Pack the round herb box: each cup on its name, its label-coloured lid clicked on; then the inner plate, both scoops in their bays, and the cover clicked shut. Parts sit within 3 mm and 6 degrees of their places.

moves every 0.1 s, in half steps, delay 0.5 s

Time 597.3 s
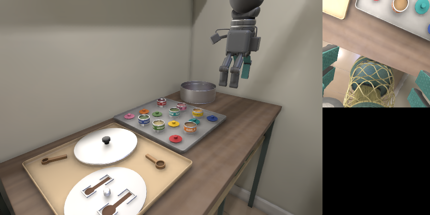C523 R556535388500600500560500580112e654433440

hold
B500500506
B500500520
R498500498 B500500538
B500500552
R498500496 B500500559
B500500559
B500500551
R500500500 B500500537
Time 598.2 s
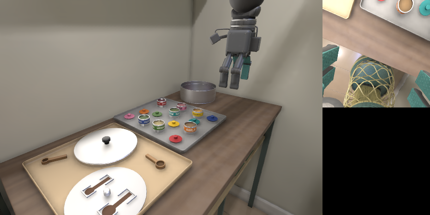C523 R554535384499600500557500582112e652433440

B500500518
R502500502
R502498504
hold
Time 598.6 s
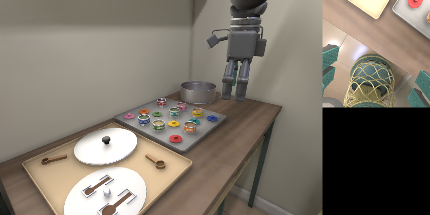C523 R546535361500600500542500591112e633433434

hold
hold
hold
R500500500
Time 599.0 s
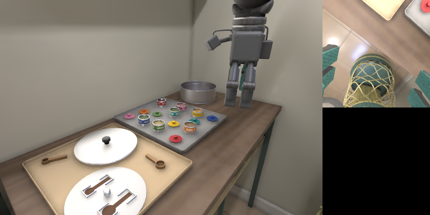C523 R545535355499600501537500593112e626433430

R496504504500500498500
R485514511498500496500e493500489
R474526522498500494500e487498479
R464536532499500492500e482500475
R453542543497500492500e478502470
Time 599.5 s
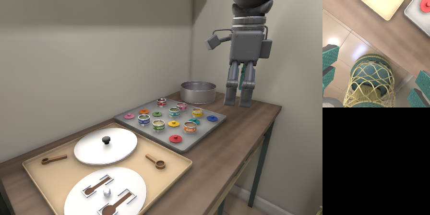C523 R545535355499600500537500593112e626433431

R446548556496500494500e474502464
R439548570496502496500e473500458
R436548580498502496500e471502454
R434544588498502500500e471504452
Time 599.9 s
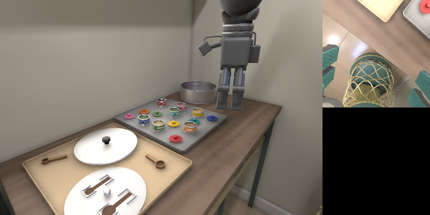C523 R541539359503600500537499593112e625433429

R435536594500500504500e473504450
R439526598502500506500e475502450
R443518596503500508500e477504452
R448510591505500510500e481504457
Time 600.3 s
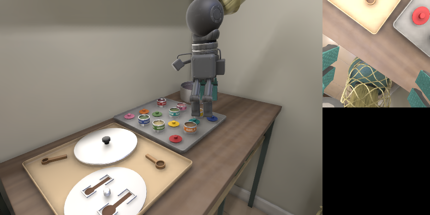C523 R529549372508600496538500593112e619433421

R458504579507500511500e485502463
R470498562507500509500e490502469
R479496543506498506500e494502475
R488496523e497500484
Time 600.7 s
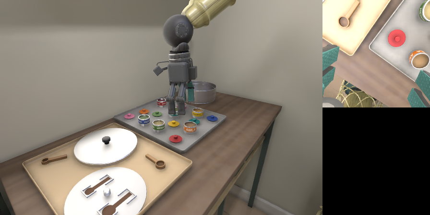C523 R516557393507600495538502593112e612435412

R497498508
hold
hold
hold
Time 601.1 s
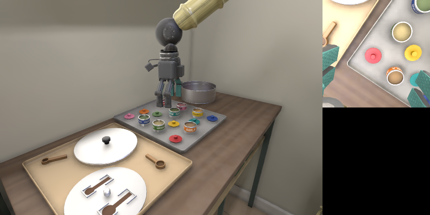C523 R507557409501600499538501593112e608436405

hold
hold
hold
R500498498
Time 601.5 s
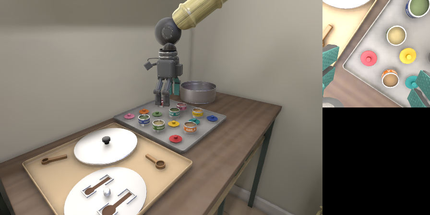C523 R507557411500600500537500593112e608436404

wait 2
R498502500500500500460
R496508506500498500460
R491518511500496500460
R482532523500494500476
R476548534500490500500
R469560542500486500500
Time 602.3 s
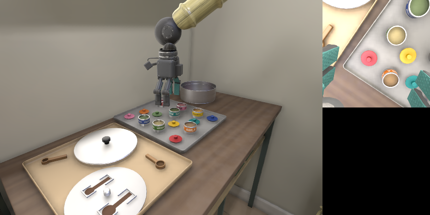C523 R507557411500600500537500593112e608436403

R467566544500484502500
R473560536500486502500
R482550527500490502500
R491534515502494502500
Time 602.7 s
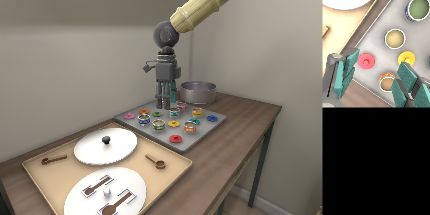C523 R504561414500600500534500594063e605439406

R496522506502496500500
R500510500
hold
hold
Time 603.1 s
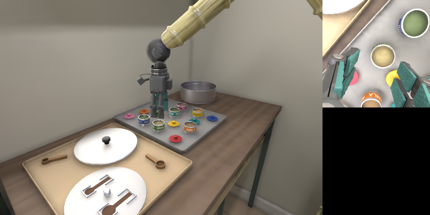C523 R498574422500600500524500597063e596448414

hold
R500508500
R500518500
R502524500
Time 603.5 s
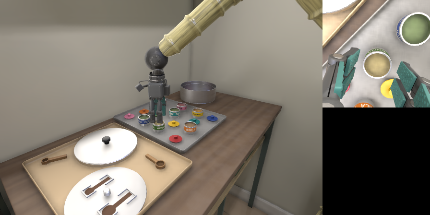C523 R497580424500600500521500598063e593451416

R502526500
R502524500
R500518500
hold
